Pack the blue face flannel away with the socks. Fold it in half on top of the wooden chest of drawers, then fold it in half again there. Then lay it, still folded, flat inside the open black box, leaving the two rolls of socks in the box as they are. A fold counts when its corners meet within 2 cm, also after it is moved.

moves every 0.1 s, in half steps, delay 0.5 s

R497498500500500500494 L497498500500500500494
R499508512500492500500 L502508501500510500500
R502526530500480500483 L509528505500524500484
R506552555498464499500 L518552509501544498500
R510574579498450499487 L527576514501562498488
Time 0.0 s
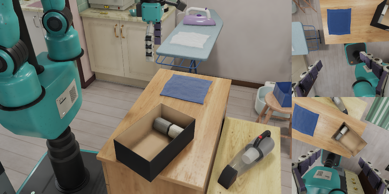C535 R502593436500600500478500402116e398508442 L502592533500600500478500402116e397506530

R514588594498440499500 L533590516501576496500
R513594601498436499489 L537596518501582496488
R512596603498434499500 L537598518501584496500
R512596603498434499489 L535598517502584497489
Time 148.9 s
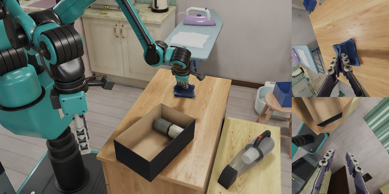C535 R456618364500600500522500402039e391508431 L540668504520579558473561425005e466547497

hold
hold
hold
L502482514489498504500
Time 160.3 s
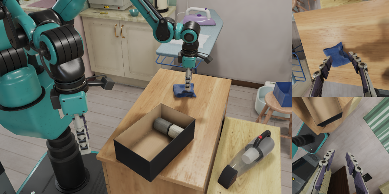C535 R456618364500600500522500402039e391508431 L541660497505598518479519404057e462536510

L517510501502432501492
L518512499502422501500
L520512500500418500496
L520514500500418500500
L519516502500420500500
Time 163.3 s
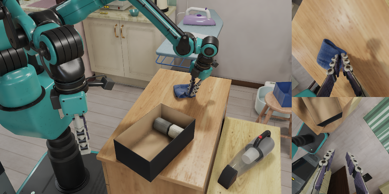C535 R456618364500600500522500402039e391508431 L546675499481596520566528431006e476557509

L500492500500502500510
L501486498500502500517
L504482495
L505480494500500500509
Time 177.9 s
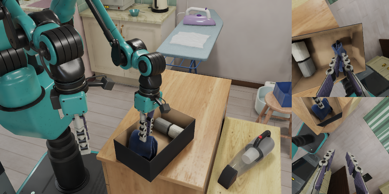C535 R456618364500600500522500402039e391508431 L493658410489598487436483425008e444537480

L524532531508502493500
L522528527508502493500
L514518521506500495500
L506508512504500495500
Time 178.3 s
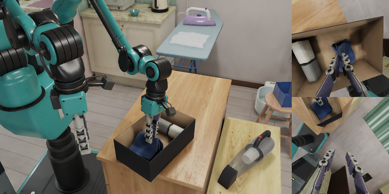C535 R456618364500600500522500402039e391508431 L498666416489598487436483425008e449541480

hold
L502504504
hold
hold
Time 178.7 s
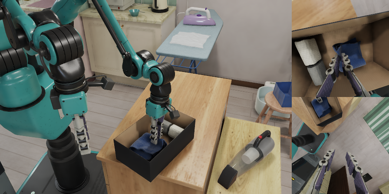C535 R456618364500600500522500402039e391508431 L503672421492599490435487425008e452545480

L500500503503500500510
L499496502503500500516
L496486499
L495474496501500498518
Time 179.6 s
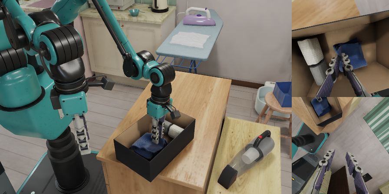C535 R456618364500600500522500402039e391508431 L503672421493599491435489424008e452545480

L486474426510500490507
L487478429509500492500
L488480437508500493500
L491486460
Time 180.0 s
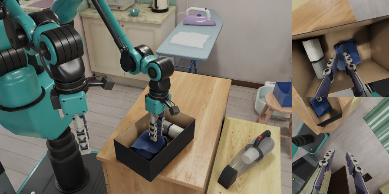C535 R456617364500600500522500402039e391508431 L502665419494600493436491424027e449541480

L495492481502500497500
hold
hold
L499496502
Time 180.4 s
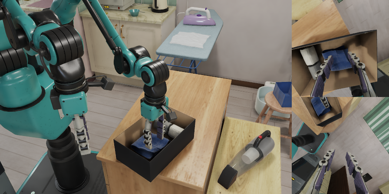C535 R456618364500600500522500402039e391508431 L500661407498600499435498424050e445543475

hold
L496504505502500497497
L491520511510500490500
L488536516515500487500
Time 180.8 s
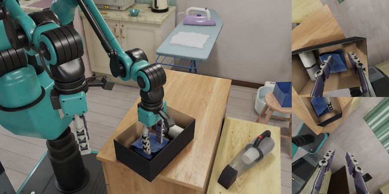C535 R456618364500600500522500402039e391508431 L499659402500600502435501424050e444545472

L485546516517500485500
L489546511511500489500
L493542510
L498538506502500497500
L499534504
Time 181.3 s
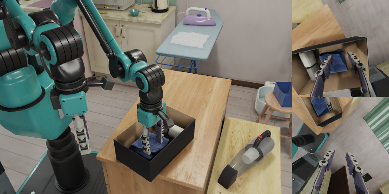C535 R456618364500600500522500402039e391508431 L499661402502600503435504424048e443545471

L499526502
hold
L499504502
hold
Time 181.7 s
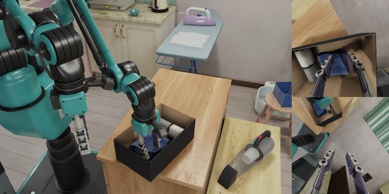C535 R456618364500600500522500402039e391508431 L497669404509599510435514425047e442549468

hold
L501496506500500500488
L504496508500500500476
L506494512
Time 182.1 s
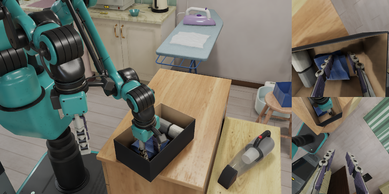C535 R456618364500600500522500402039e391508431 L497674404510599511435515425047e443553466

L507496513500500500474
L509496515
L511498516500500500493
L511500516500500500493
L509500515
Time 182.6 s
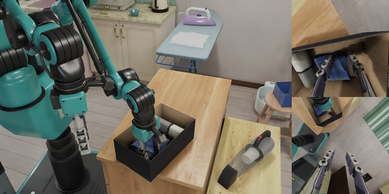C535 R456618364500600500522500402039e391508431 L498674405510599511435515425038e443553466

hold
hold
hold
hold
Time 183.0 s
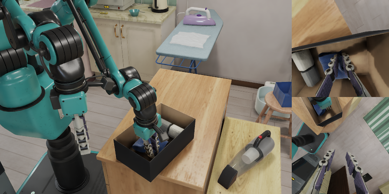C535 R456618364500600500522500402039e391508431 L499673406510599511435515425009e444552467

L502496504500500500504
L502490504500500500511
L499486502
L494484498498500499515
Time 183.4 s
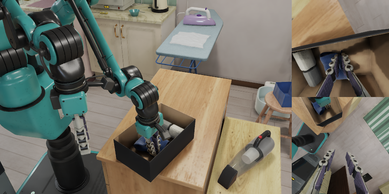C535 R456618364500600500522500402039e391508431 L500673408510599511435515425008e445552468

L490480493
L487478490
L485478486
L483476482499500502513
L487466480494500505500
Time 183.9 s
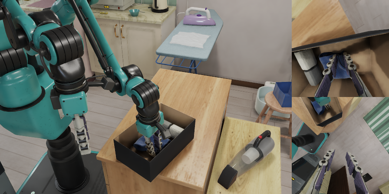C535 R456618364500600500522500402039e391508431 L500672408509599512435515425023e445551468

L493452480487500510515
L501442483483500515500
L505444486481500515500
L505458491486500512500
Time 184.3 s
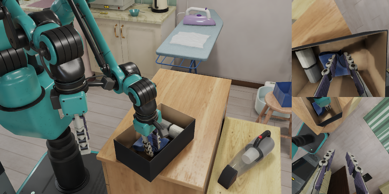C535 R456618364500600500522500402039e391508431 L499669406510599511435515425028e443549468

hold
hold
hold
hold
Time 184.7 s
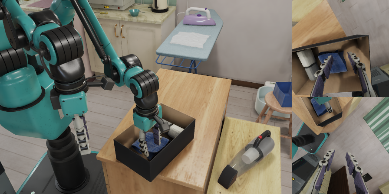C535 R456618364500600500522500402039e391508431 L497663403505600506435508424051e442546470

hold
L504504521500500500490
L511512541500500500479
L516520561
L517524569500500500473
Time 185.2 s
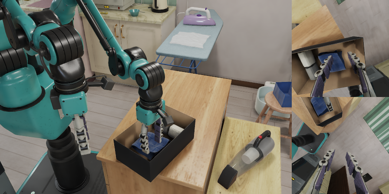C535 R456618364500600500522500402039e391508431 L498658401500600500435500424051e443544473

L517528566
L516532558
L511536539
L504538521
L498536506
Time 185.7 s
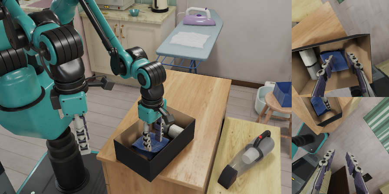C535 R456618364500600500522500402039e391508431 L500660406500600500435500424033e444543474

L492530497
L486518489
L482508484
L479500479
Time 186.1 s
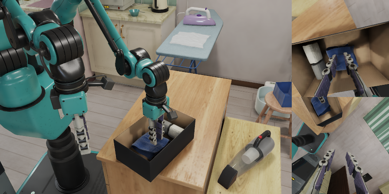C535 R456618364500600500522500402039e391508431 L503666416500600500435500424022e447543477

L479498479
L485498483
hold
hold
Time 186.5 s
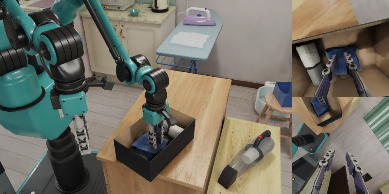C535 R456618364500600500522500402039e391508431 L502672416500600500435500424022e448546475

hold
hold
L497498500
L490498493
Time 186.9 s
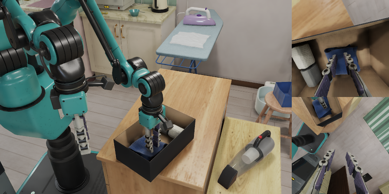C535 R456618364500600500522500402039e391508431 L499672412500600500435500424022e447547473

L484498485
L479498479
L476498476
L476498476
L476498476
L479498479
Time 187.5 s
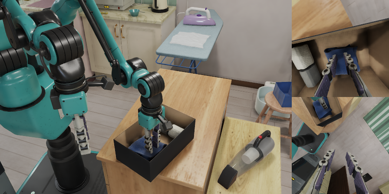C535 R456618364500600500522500402039e391508431 L499672411500600500435500424022e447547473

L482498481
L484498485
L487498487
L490498493
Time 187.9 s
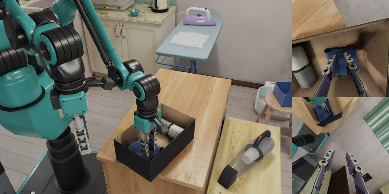C535 R456618364500600500522500402039e391508431 L495672408500600500435500424022e445548471

hold
hold
hold
L497484500
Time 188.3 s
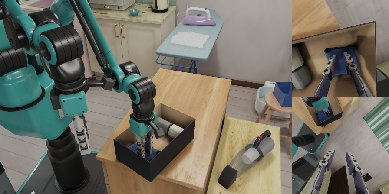C535 R456618364500600500522500402039e391508431 L492672404500600500435500424022e443548469

L497470500498500499503
L500454500
L503444500500500500512
L507434498
L511424496500500500509
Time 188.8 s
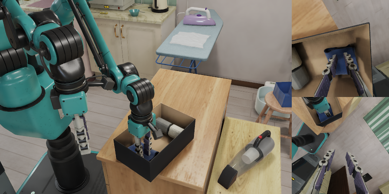C535 R456618364500600500522500402039e391508431 L491672403500600500435500424022e443548469

L513418493
L515416494498500499506
L512426494
L511438496
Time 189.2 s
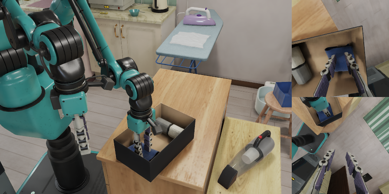C535 R456618364500600500522500402039e391508431 L491667402500600500435500424035e442545471

L507460498
L503478500
hold
hold
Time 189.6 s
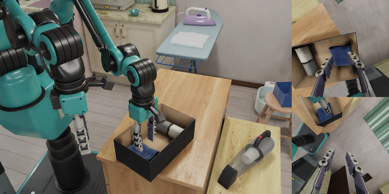C535 R456618364500600500522500402039e391508431 L493654401500600500435500424051e440540474

hold
L495476514
L489452527
L485430546500498500500
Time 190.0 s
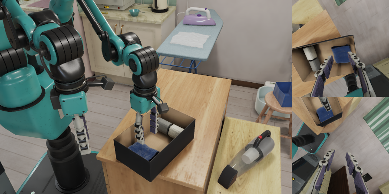C535 R456618364500600500522500402039e391508431 L495646400500600500435500424050e439537476

L483420565500494500508
L485428585500488500500
L489440603500484500517
L492458618500478500500
L495470625502476501525
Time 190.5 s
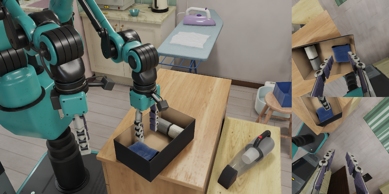C535 R456618364500600500522500402039e391508431 L494643402500600500435500424050e438535478

L495478628502474501500
L495480625502474501530
L495484608502476501500
L497486586502482501500
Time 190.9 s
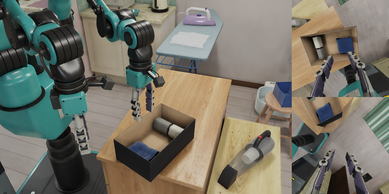C535 R456618364500600500522500402039e391508431 L492632414501600499439500421050e432524488

L497492553502488501500
hold
L497496510
L499496504
